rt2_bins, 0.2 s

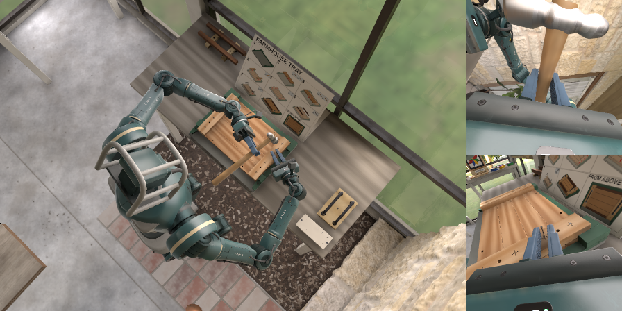R 522 -97 65, 20 94 -29, 98 -21 0, 13. L 428 -83 241, -19 -98 9, -27 14 95, 23. Base. Camera 164 -442 1744, 12 26 -96, 80 -60 -6

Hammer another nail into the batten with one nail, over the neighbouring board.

0 128 128 128 128 128 128 226 128 128 128 128 128 128 253 128 128 128
